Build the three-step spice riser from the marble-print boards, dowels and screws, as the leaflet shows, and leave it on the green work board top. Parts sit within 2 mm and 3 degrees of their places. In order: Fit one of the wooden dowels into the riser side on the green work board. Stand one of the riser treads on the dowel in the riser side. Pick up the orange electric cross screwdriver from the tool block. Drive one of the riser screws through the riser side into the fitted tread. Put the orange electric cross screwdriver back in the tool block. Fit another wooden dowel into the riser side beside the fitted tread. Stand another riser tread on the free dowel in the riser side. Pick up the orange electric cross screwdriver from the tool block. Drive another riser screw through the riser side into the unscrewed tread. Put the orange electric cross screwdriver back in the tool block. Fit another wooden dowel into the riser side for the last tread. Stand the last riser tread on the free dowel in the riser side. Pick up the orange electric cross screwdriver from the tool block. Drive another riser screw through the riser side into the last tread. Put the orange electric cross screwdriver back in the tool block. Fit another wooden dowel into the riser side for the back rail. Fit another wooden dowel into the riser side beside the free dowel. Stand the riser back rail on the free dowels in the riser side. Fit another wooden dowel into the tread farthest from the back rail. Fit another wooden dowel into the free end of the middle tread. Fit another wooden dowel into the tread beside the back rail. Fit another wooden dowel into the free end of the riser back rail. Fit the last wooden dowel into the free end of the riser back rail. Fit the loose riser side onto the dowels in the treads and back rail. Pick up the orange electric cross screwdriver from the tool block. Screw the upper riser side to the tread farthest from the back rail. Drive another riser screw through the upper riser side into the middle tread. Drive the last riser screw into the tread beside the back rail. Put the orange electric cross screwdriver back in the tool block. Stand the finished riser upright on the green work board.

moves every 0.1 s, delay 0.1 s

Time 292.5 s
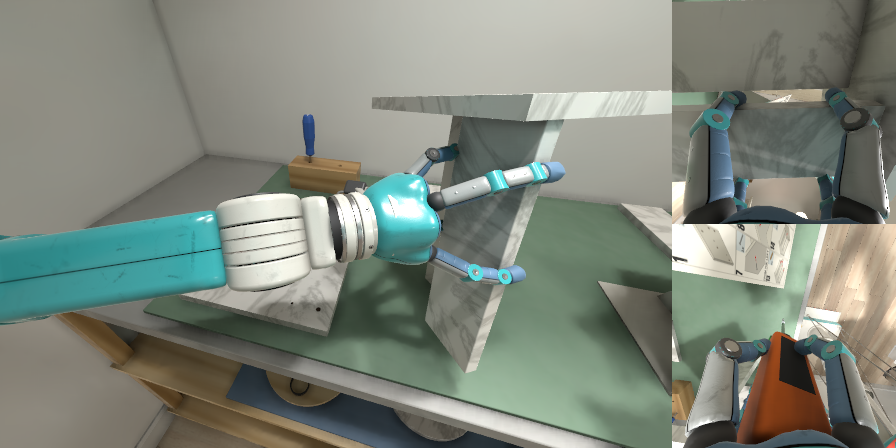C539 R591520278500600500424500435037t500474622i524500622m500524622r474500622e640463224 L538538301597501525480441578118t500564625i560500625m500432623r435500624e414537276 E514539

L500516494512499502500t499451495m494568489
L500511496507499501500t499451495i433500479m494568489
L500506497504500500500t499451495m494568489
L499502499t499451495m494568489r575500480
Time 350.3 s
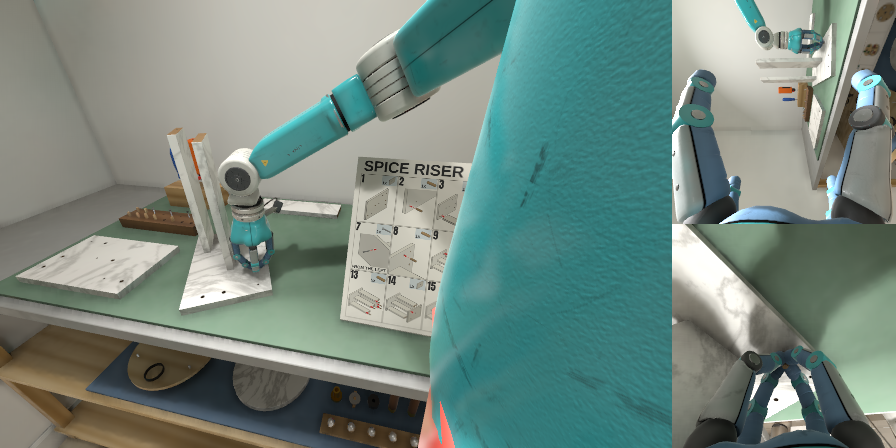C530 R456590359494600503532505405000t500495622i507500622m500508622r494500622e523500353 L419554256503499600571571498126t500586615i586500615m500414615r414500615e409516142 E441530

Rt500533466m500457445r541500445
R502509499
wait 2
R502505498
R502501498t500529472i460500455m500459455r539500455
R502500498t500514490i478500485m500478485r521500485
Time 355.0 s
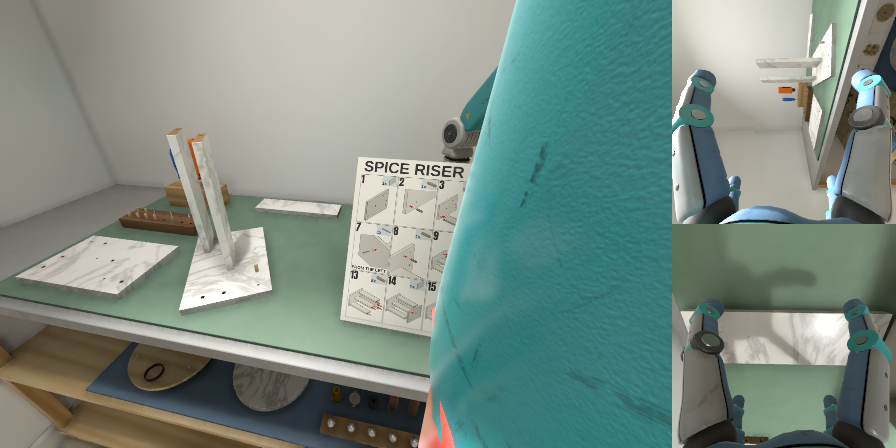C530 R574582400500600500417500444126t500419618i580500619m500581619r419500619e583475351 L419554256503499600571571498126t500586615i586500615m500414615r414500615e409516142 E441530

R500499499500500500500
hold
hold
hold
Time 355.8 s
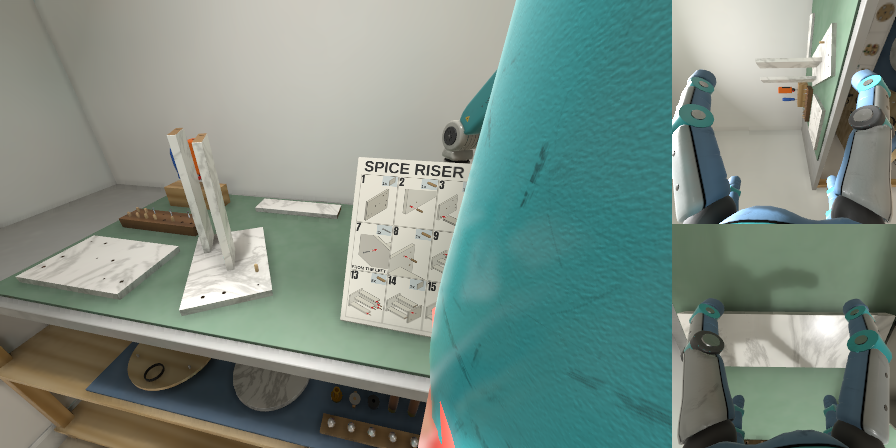C530 R574584401500600500417500444126t500419618i580500619m500581619r419500619e582478351 L419554256503499600571571498126t500586615i586500615m500414615r414500615e409516142 E441530

R501517505
R500512504
R500506502
hold
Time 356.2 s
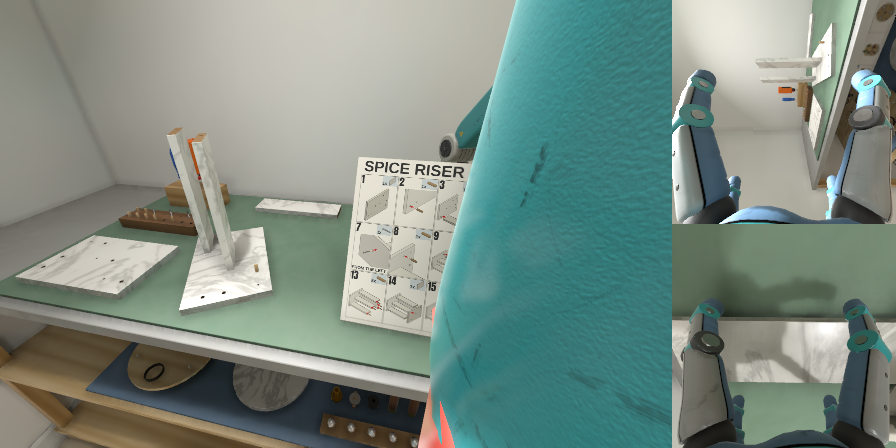C530 R574592403500600499417500444126t500419618i580500619m500581619r419500619e580487352 L419554256503499600571571498126t500586615i586500615m500414615r414500615e409516142 E441530

hold
hold
hold
hold
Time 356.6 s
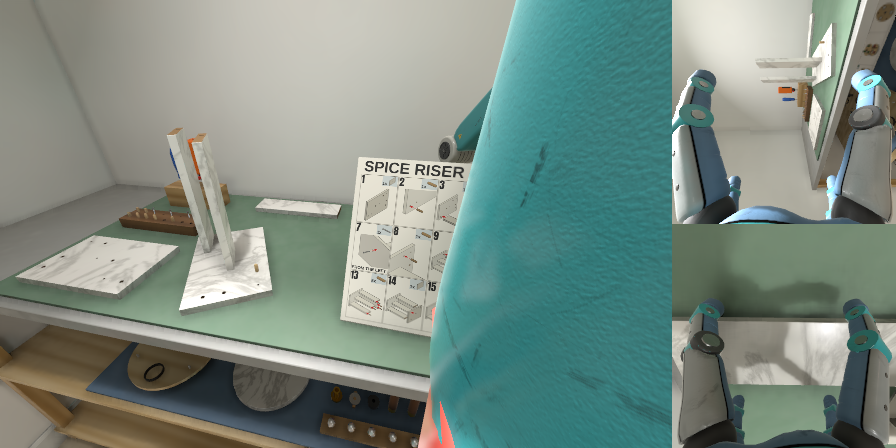C530 R574592403500600500417500444126t500419618i580500619m500581619r419500619e579488352 L419554256503499600571571498126t500586615i586500615m500414615r414500615e409516142 E441530

R501499501
hold
hold
hold
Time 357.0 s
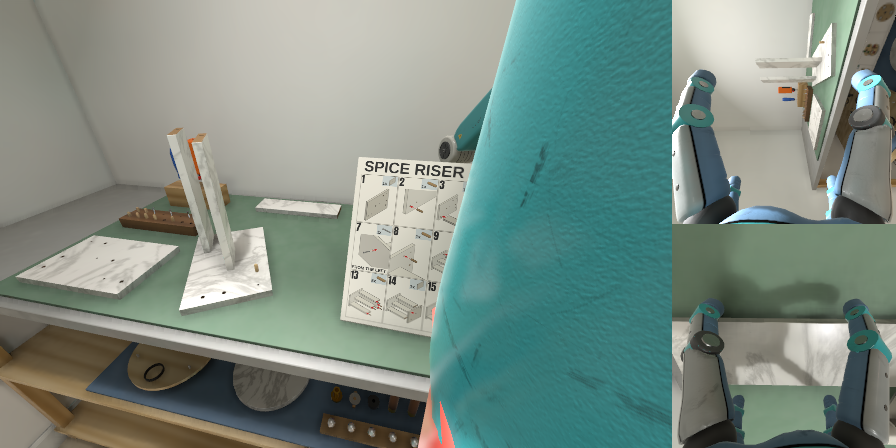C530 R574592403500600500417500444126t500419618i580500619m500581619r419500619e579488352 L419554256503499600571571498126t500586615i586500615m500414615r414500615e409516142 E441530

R500500500
R500502500
R500504500
R500505499
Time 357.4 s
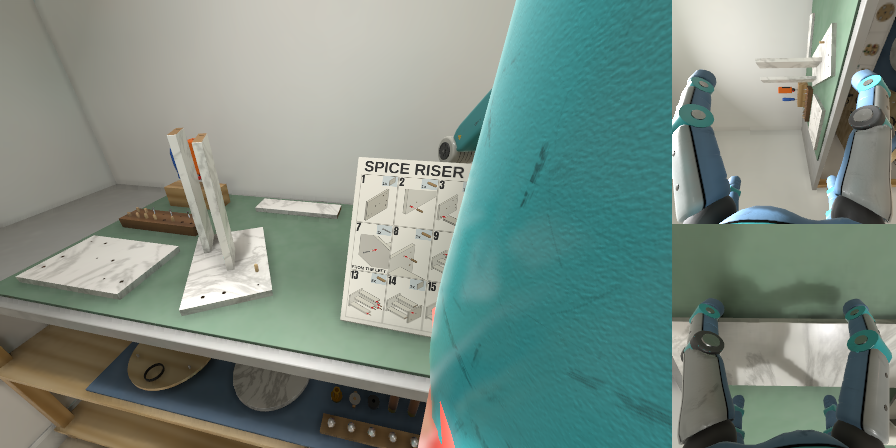C530 R574593404500600500417500444126t500419618i580500619m500581619r419500619e579489352 L419554256503499600571571498126t500586615i586500615m500414615r414500615e409516142 E441530

R500505499
R501504500
R501504500
R500505500
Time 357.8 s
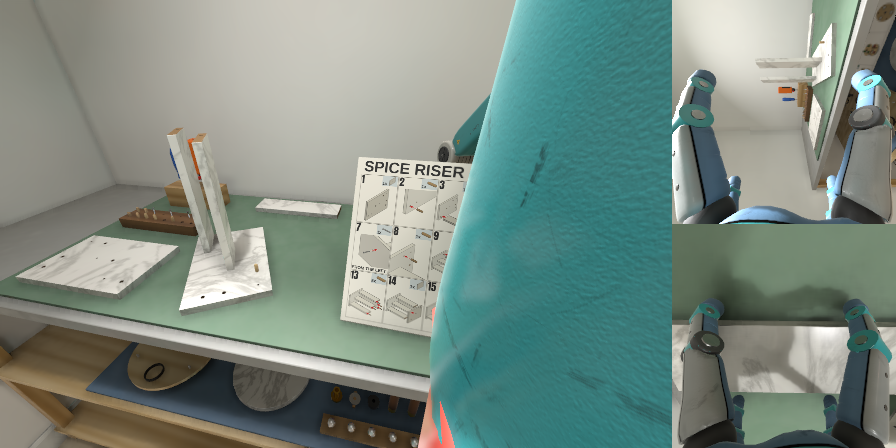C530 R574596404500600500417500444126t500419618i580500619m500581619r419500619e578491351 L419554256503499600571571498126t500586615i586500615m500414615r414500615e409516142 E441530

R500505500
R500505499
R501505499
R500498499
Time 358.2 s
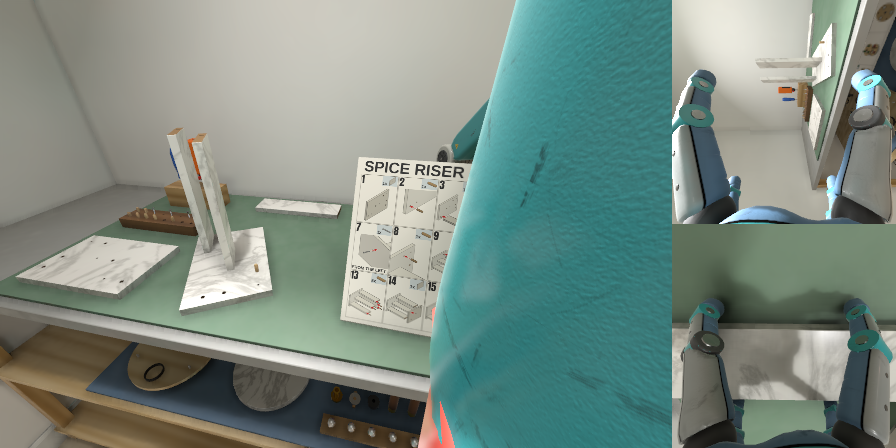C530 R574598404500600500417500444126t500419618i581500618m500581618r419500619e577494351 L419554256503499600571571498126t500586615i586500615m500414615r414500615e409516142 E441530

hold
R501499500m500499500
hold
hold
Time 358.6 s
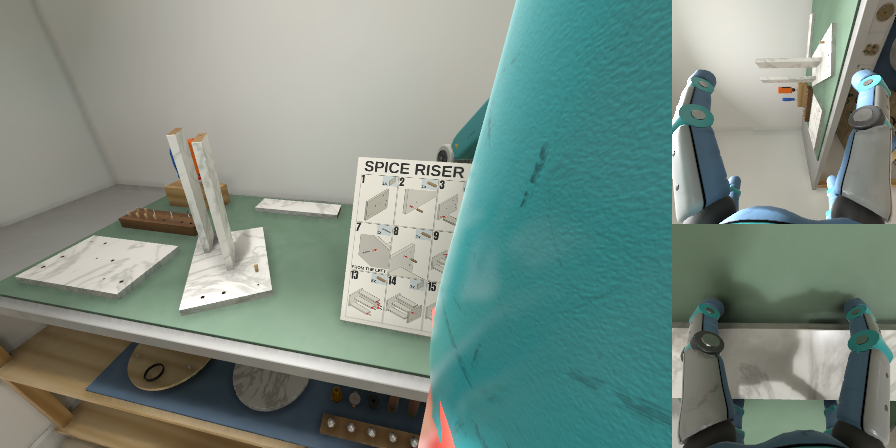C530 R574597403500600499417500444126t500419618i581500618m500581618r419500619e577494351 L419554256503499600571571498126t500586615i586500615m500414615r414500615e409516142 E441530

hold
R500496500i499500500
R500493500t500504503i495500503m500497502r506500503
R500494500t500505503i495500503m500496503
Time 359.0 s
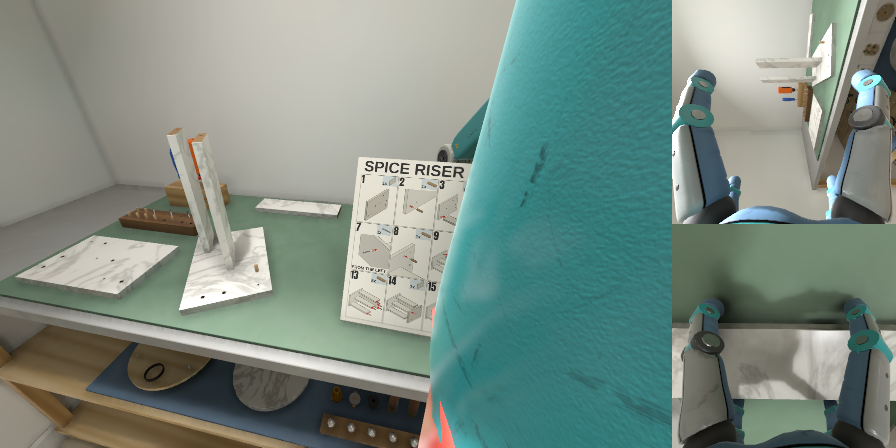C530 R574597403500600499417500444126t500419618i581500619m500581618r419500619e578493351 L419554256503499600571571498126t500586615i586500615m500414615r414500615e409516142 E441530

Rt500505503r506500504
Rt500504502i495500503m500495503r505500503
Rt500503502i495500502m500494503r505500502
Rt500503501i495500502m500493502r507500501
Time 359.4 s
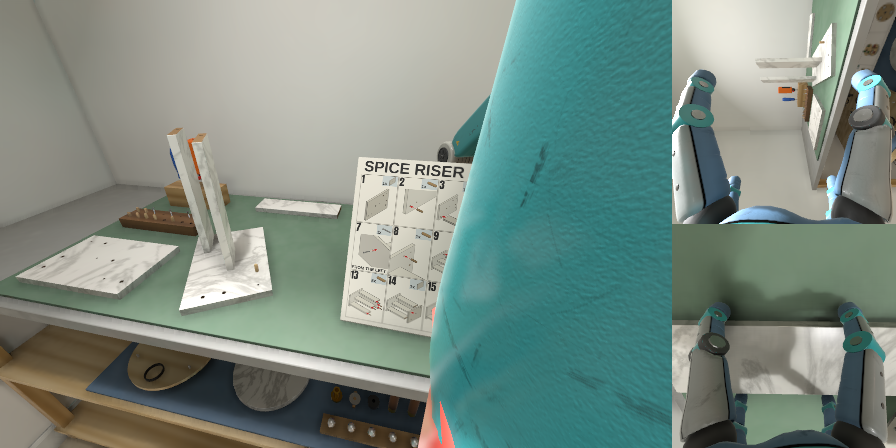C530 R574596404500600500417500444126t500424622i576500621m500577621r425500622e578492351 L419554256503499600571571498126t500586615i586500615m500414615r414500615e409516142 E441530

Rt500503501i495500501m500494501
Rt500504500i494500500m500494500r504500499
Rt500503500i495500500m500495500r504500500
Rt500504500i500500499m500495500r505500500
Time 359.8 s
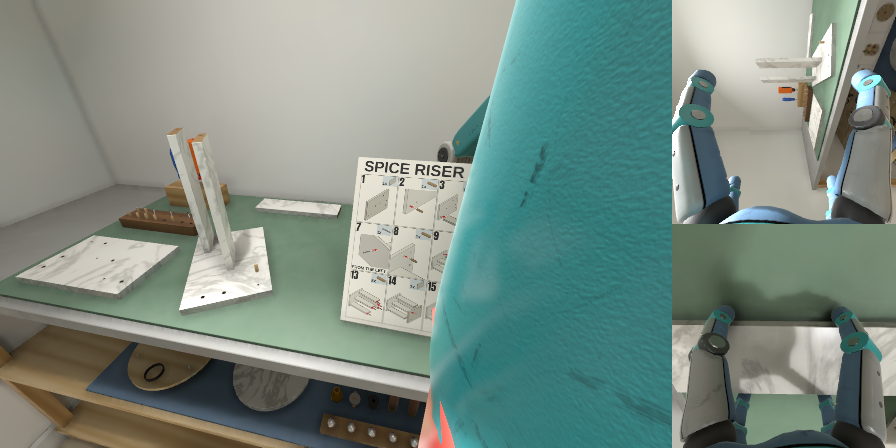C530 R574596404500600500417500444126t500429623i569500623m500569623r432500623e578492351 L419554256503499600571571498126t500586615i586500615m500414615r414500615e409516142 E441530

Rt500502501i498500501m500498501r502500501
Rt500520504i469500503m500470503r530500502
Rt500540502i440500494m500442494r557500493
Rt500554495i424500479m500425479r573500478
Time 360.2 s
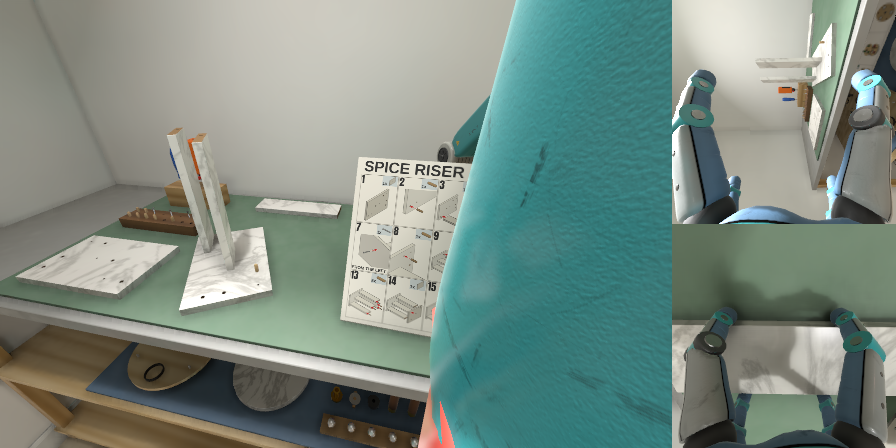C530 R574596404500600500417500444121t500432624i567500623m500566623r435500623e578492351 L419554256503499600571571498126t500586615i586500615m500414615r414500615e409516142 E441530

R501498499t500552495r573500478
R501495499r573500477
R500490500r572500478
R500484500
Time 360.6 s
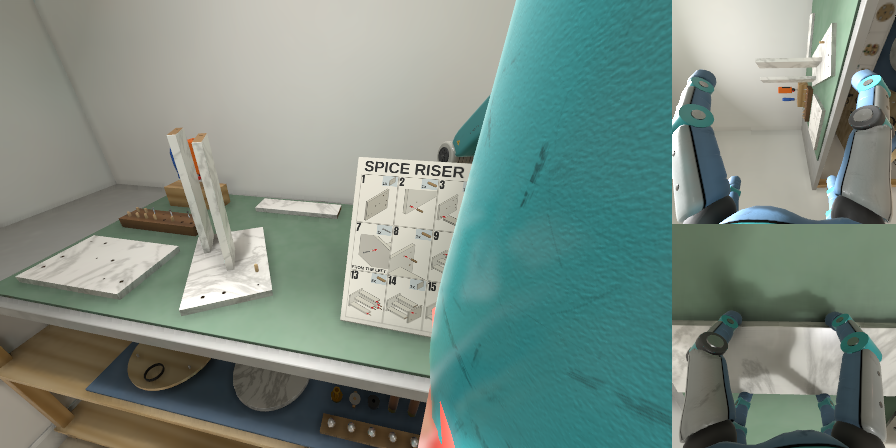C530 R574595403500600500417500444116t500435625i564500624m500564624r436500624e578491351 L419554256503499600571571498126t500586615i586500615m500414615r414500615e409516142 E441530

R500479500
R500478500
R500481499
R500489499500500501500
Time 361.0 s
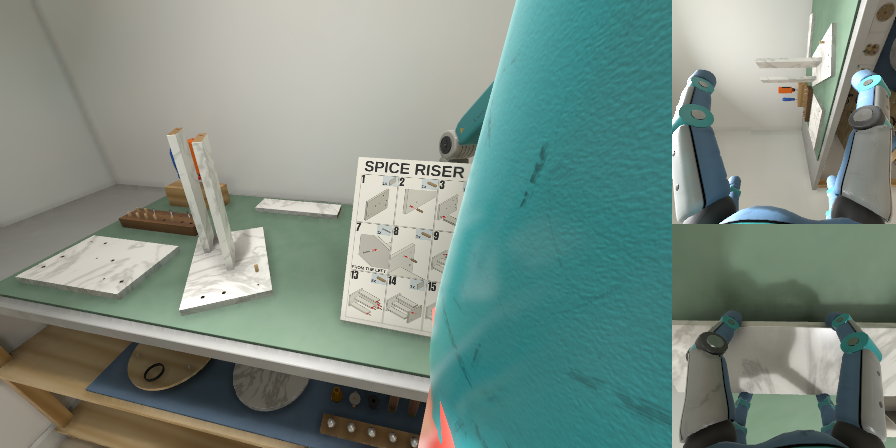C530 R574588404500600500417500444116t500435625i563500624m500564624r436500624e580484352 L419554256503499600571571498126t500586615i586500615m500414615r414500615e409516142 E441530

R501495500
hold
hold
R500498499
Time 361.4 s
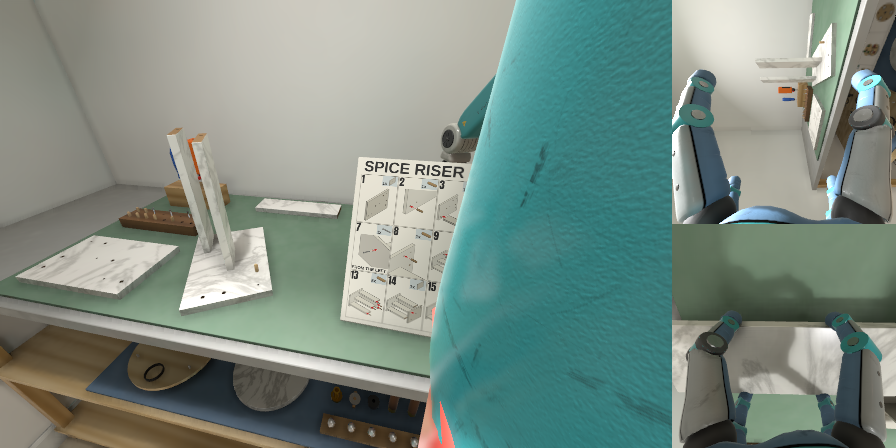C530 R574586404500600500417500444116t500435625i563500624m500564624r436500624e581481351 L419554256503499600571571498126t500586615i586500615m500414615r414500615e409516142 E441530

hold
R497498501
R492498505
R482498509i428501479r572501478
R471498513i428501479r572501478
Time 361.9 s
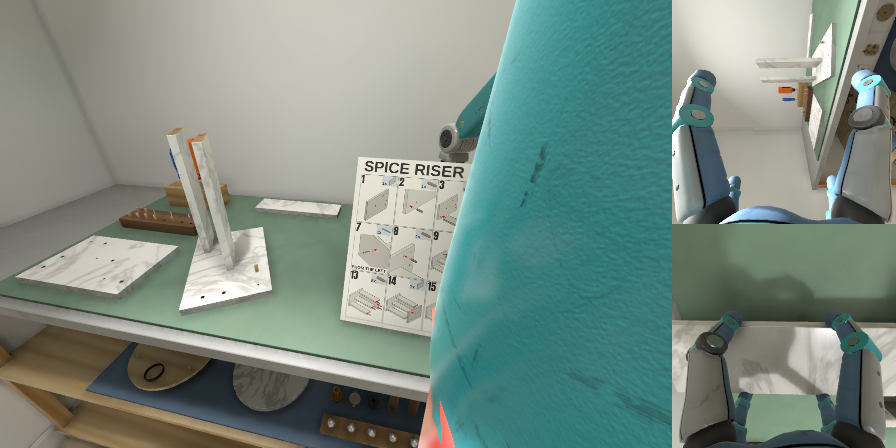C530 R573586405499600500417500444116t500435625i563500624m500564624r436500624e580482352 L419554256503499600571571498126t500586615i586500615m500414615r414500615e409516142 E441530

R463496515i428501479r572501478
R457492515500501500500i428501479r572501478
R458483513i428502479m499427479r572501478
R464472507i428502479m499427479r572502478
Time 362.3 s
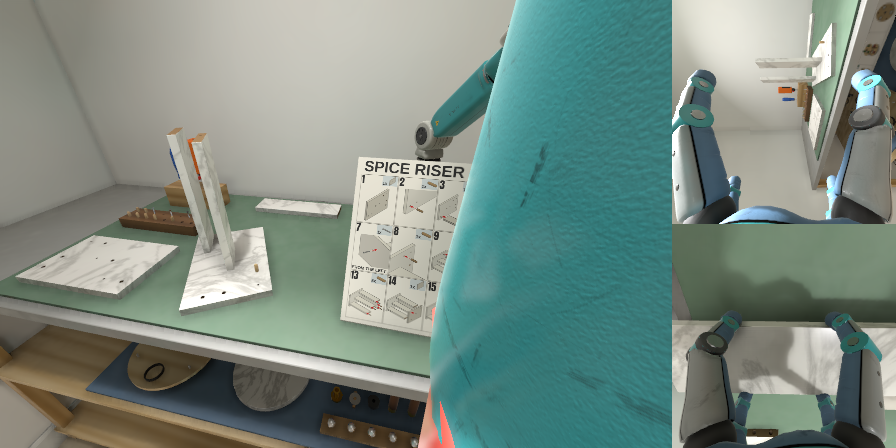C530 R557585411500600500417500444116t500435625i563500624m500564624r436500624e572487355 L419554256503499600571571498126t500586615i586500615m500414615r414500615e409516142 E441530

R471461502i428502479m499427479r573502478
R475451498t500550495i428502479m499427479r573502478
R477447496i428502479m499427479r573502478
R478449495i428502479m499427479r573502478
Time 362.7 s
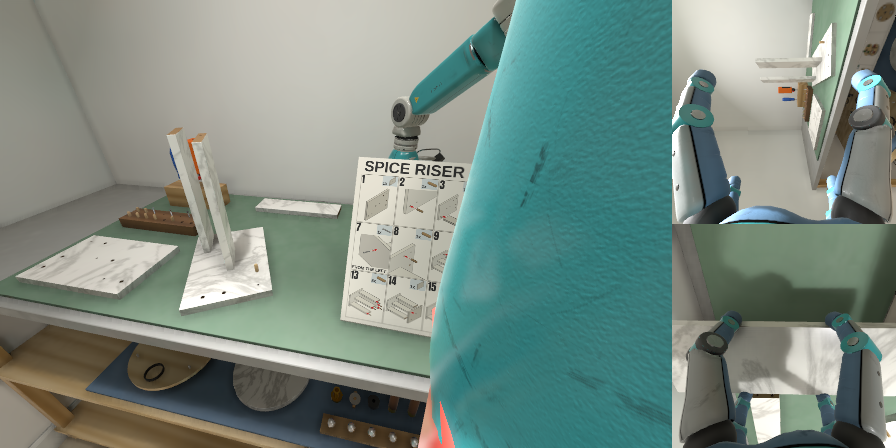C530 R543569413500600500417500444116t500435625i563500624m500564624r436500624e569477356 L419554256503499600571571498126t500586615i586500615m500414615r414500615e409516142 E441530

R478449494499500501500i428502479m499427479r573502478
R478448492i428502479m499427479r573502478
R478446489i428502479m499427479r573502478
R480448486i428502479m499427479r573502478
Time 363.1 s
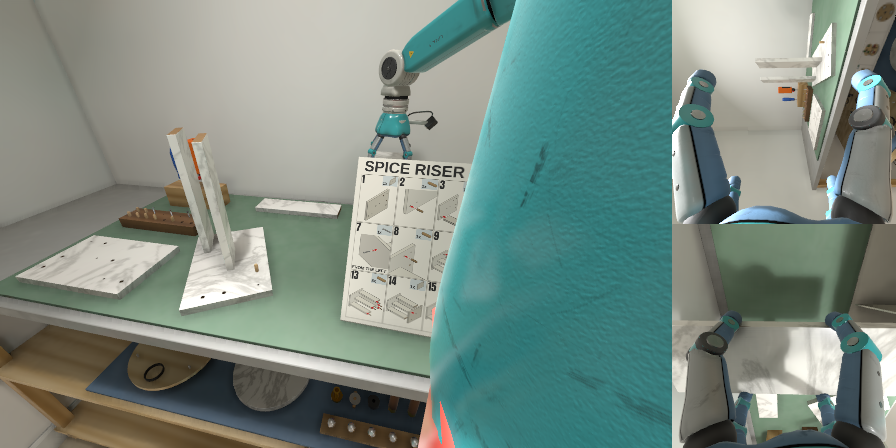C530 R534548411500600500417500445116t500435625i563500624m500564624r436500624e572465355 L419554256503499600571571498126t500586615i586500615m500414615r414500615e409516142 E441530

R481450485i428502479m499427478r573502477
R480449484i428502479m499427478r573502477
R478452480i428502479m499427478r573502477
R478461475i428503479m499427478r573502477
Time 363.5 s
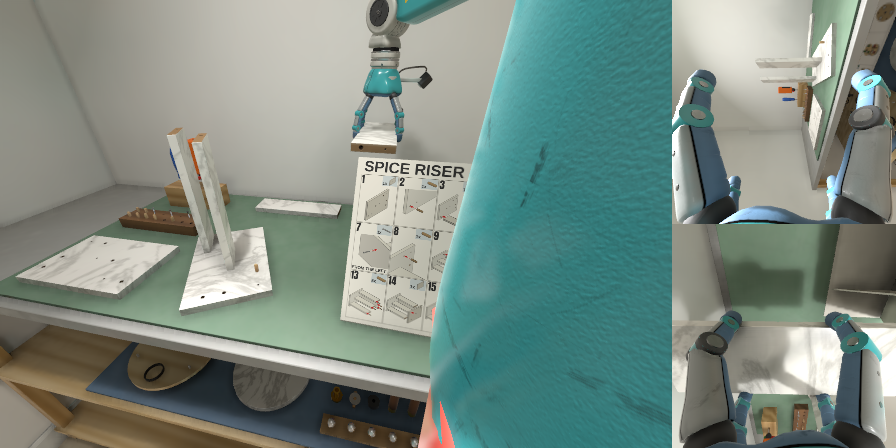C530 R525526405500600500417500445116t500435625i563500624m500564624r436500624e574457353 L419554256503499600571571498126t500586615i586500615m500414615r414500615e409516142 E441530

R476470467i428503479m498427478r573503477
R475479459i428503479m498427478r573503477
R476487455i428503479m498427478r573503477
R479492458i428503479m498426478r573503477
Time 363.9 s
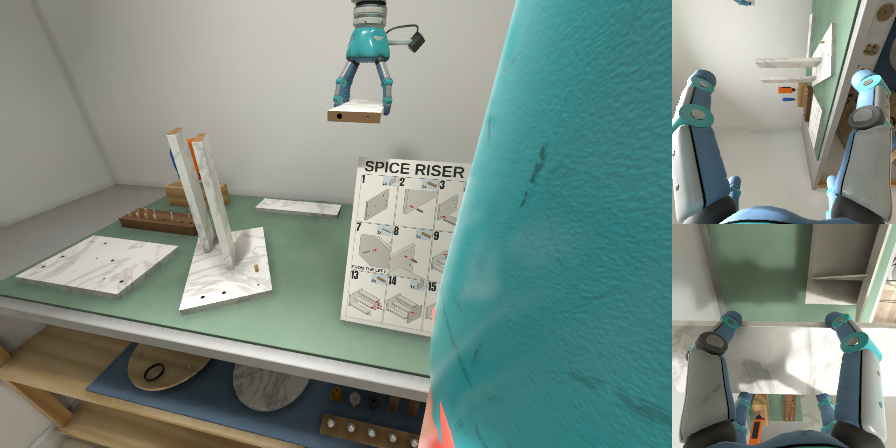C530 R514513391500600501417500445116t500435625i563500624m500564624r436500624e575453351 L419554256503499600571571498126t500586615i586500615m500414615r414500615e409516142 E441530

R484495466i428503479m498426478r573503477
R490497476i428503479m498426478r573503477
R496498486i428503479m498426478r573503477
R499498494i428503479m498426478r573503477
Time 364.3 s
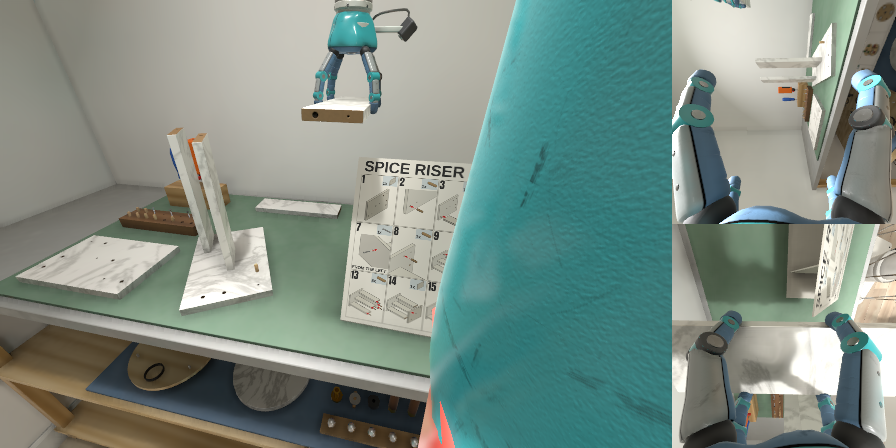C530 R507511377500600501417501445116t500435625i563500624m500564624r436500624e575452351 L419554256503499600571571498126t500586615i586500615m500414615r414500615e409516142 E441530

R500497499499500500500i428503479m498426478r573503477
R500498500t500549495i428503479m498426478r573503477
Ri428503479m498426478r573503477
Ri428503479m498426478r573503477 B502500503
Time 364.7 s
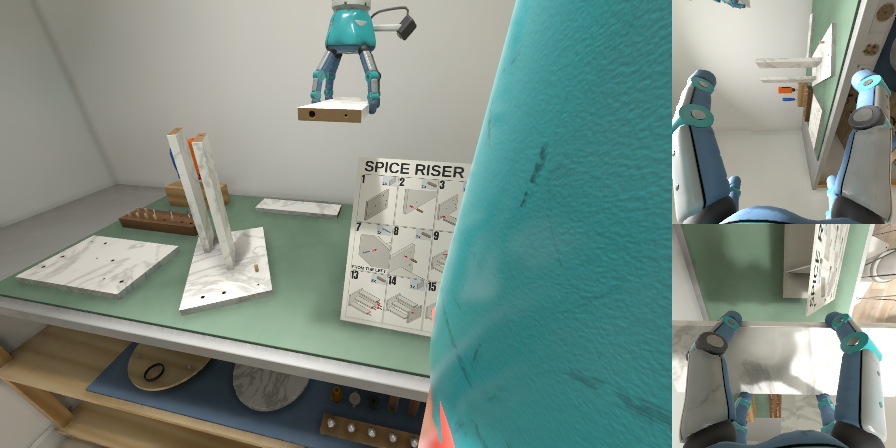C530 R507511375500600500417500445116t500435625i563500624m500564624r436500624e575452351 L419554256503499600571571498126t500586615i586500615m500414615r414500615e409516142 E441530

Ri428503479m498426478r573503477 B509500513
Ri428503479m498426478r573503477 B518500529
R496499501i428503479m498426478r573503477 B527501544
R495499500499499500500i428503479m498426478r573503477 L497500500 B535501557
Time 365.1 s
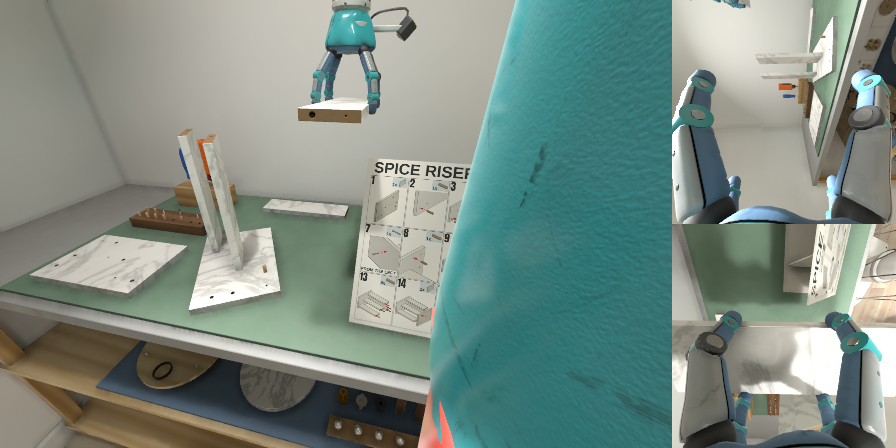C530 R507511375500600500417500445116t500435624i563500624m500564624r436500624e574452351 L419554256503499600571571498126t500586615i586500615m500414615r414500615e408516142 E441530

R498498500i428503479m498426478r573503477 L499499499 B542502567
R498498501500500500500i428503479m498426478r573503477 B545504573
Ri428504479m498426478r573503477 B547505574
Ri428504479m498426478r573503477 B548507570
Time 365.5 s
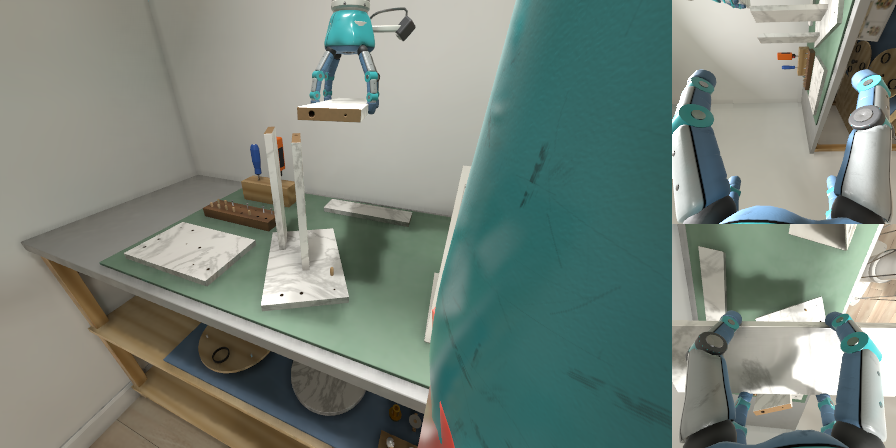C530 R506511375500600500417499444116t500435624i563500624m500564624r436500624e575452351 L419554256503499600571571498126t500586615i586500615m500414615r414500615e409516141 E441530

R500498499i428504479m498426478r573503477 B546508560
Ri428504479m498426478r573503477 B542509546
Ri428504479m498426478r573504477 B536511531
R502497498t500548496i428504479m498426478r573504477 B528512518
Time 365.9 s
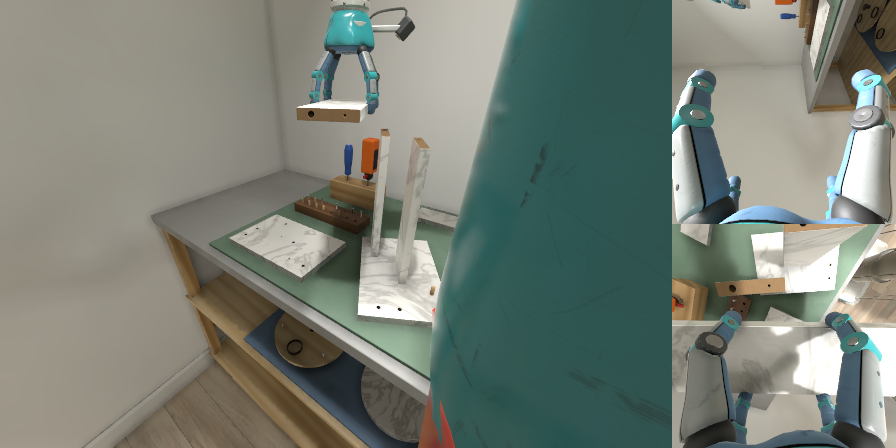C530 R506511375500600500417500444116t500435624i563500624m500564624r436500624e575452351 L419554255503500600571570498126t500586615i586500615m500414615r414500615e409516141 E441530

R504497498i428504479m498426478r573504477 L502498499 B519513505
R506497498i428504479m498426478r573504477 L504498499 B509514491
Ri428504479m498426478r573504477 L504497499 B507515484
Ri429504479m498426478r573504477 B514514492
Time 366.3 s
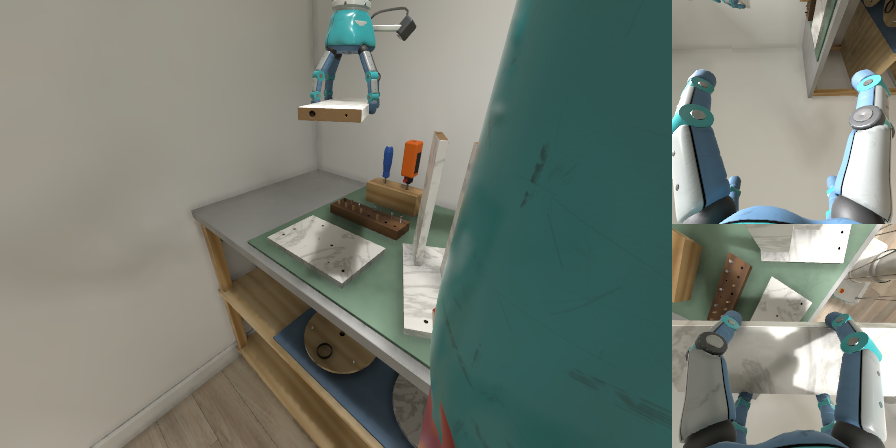C530 R507511375500600500417500444116t500435624i563500624m500564624r436500624e577452350 L420555256503500600571570498126t500586615i586500615m500414615r414500615e410516141 E441530

Ri429504479m498426478r573504477 B526513491
Ri429504480m498426478r573504477 B537512480
Ri429504480m498426478r573504477 B546510474
Ri429504480m498426478r573504477 B554509471
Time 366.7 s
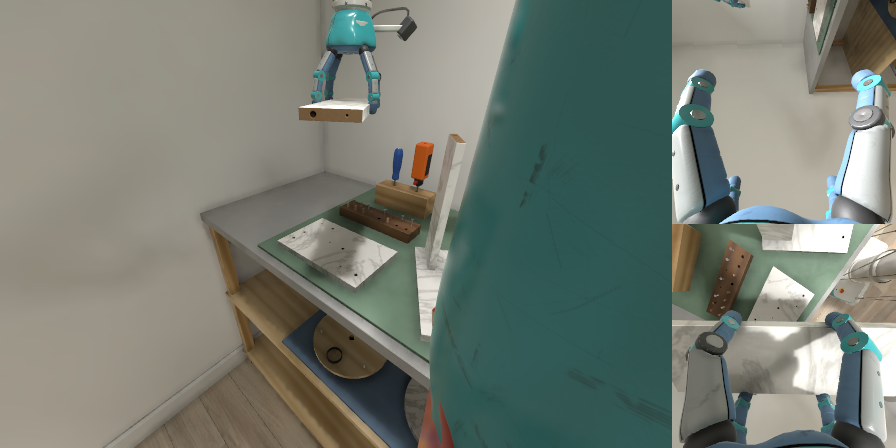C530 R507511375500600500417500444116t500435624i564500624m500564624r436500624e576452351 L419554256503499600571571498126t500586615i586500615m500414615r414500615e409516142 E441530

Ri429504480m497426478r573504477 B560508469
Ri429504480m497426478r573504477 L500499499 B566506466
Ri429504480m497426478r573504477 B569504464
R499500502i429504480m497426478r573504477 B567503465
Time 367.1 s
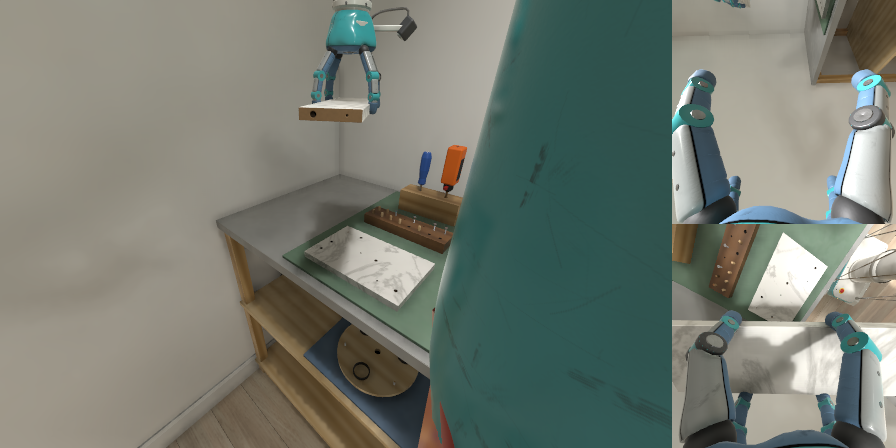C530 R507511375499600500417500444116t500435624i564500624m500564624r436500624e575452351 L419554256503499600571571498126t500586615i586500615m500414615r414500615e409516142 E441530

Ri429504480m497426478r573504477 B565502469
Rt500547496i429504480m497426478r573504477 B562501473
Ri429504480m497426478r573504477 B556500476
R500498500i429504480m497426478r573504477 B546499479
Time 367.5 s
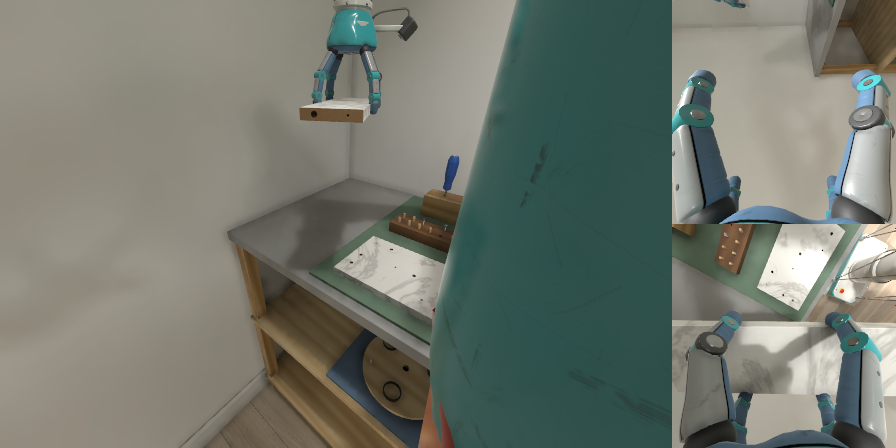C530 R507511375500600500417500444116t500435624i564500624m500564624r436500624e576452351 L419554256503499600571571498126t500586615i586500615m500414615r414500615e409516142 E441530

Ri429504480m497426478r573504477 B536498483
R504496497i429504480m497426478r573504477 B526498488
Ri429504480m497426478r573504477 B514497493
Ri429505480m497426478r573504477 B505497496
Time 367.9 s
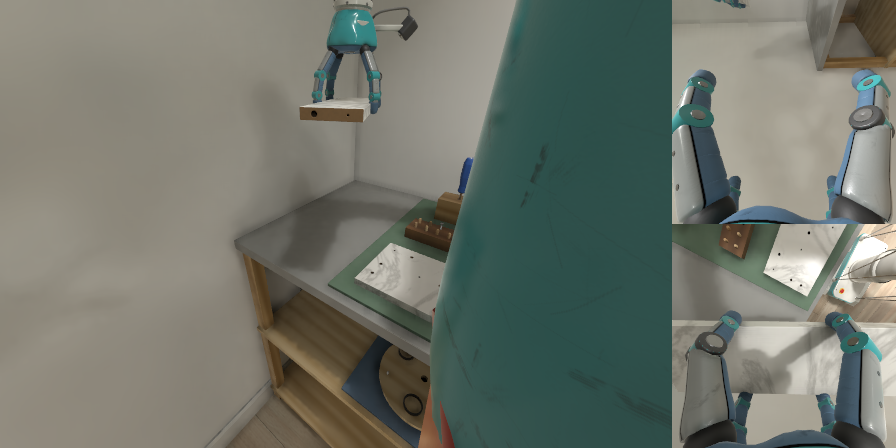C530 R507511375500600500417500444116t500435624i564500624m500564624r436500624e576452350 L419554256503500600571570498126t500586615i586500615m500414615r414500615e410516141 E441530

Ri429505480m497426478r573504477 B501497495
Ri429505480m497426478r573504477 B499496491
Ri429505480m497426478r573504477 B498496486
Ri429505480m497426478r573504477 B498496480
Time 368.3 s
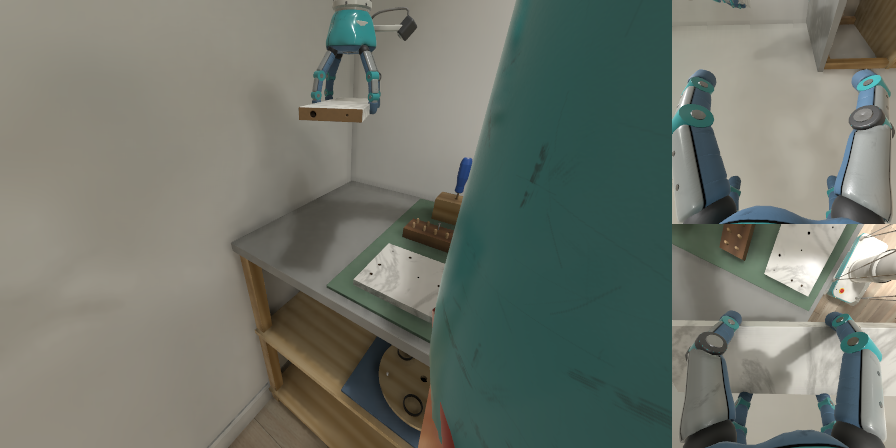C530 R507511375500600500417500444116t500435624i564500624m500564624r436500624e576452351 L419554256503499600571571498126t500586615i586500615m500414615r414500615e409516142 E441530

R503498499i429505480m497426478r573504477 B498495475
Ri429505480m497426478r573504477 B498494470
Ri429505480m497426477r573504476 L501499500 B497494465
R500498500i429505480m497426477r573505476 B497493460
